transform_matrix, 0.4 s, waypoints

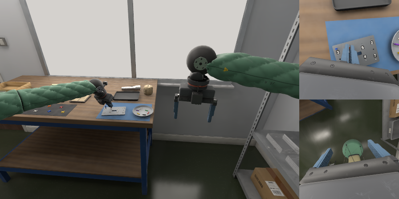R 639 -48 231, 0 0 -100, 0 -100 0, 110. L 969 446 34, 49 -11 -87, -22 -98 0, 4. Camera 154 20 552, 87 17 -47, 19 -98 0
right matrix: 1.000 0.001 -0.002 0.639 0.001 -1.000 -0.002 -0.048 -0.002 0.002 -1.000 0.231; gripper: 0.110
left matrix: 0.846 -0.220 0.486 0.969 -0.192 -0.975 -0.107 0.446 0.497 -0.003 -0.868 0.034; gripper: 0.004

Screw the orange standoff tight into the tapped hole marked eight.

right matrix: 1.000 0.001 -0.001 0.639 0.001 -1.000 -0.001 -0.048 -0.001 0.001 -1.000 0.230
left matrix: 0.594 -0.730 0.339 0.971 -0.632 -0.683 -0.365 0.450 0.498 0.002 -0.867 0.033; gripper: 0.000
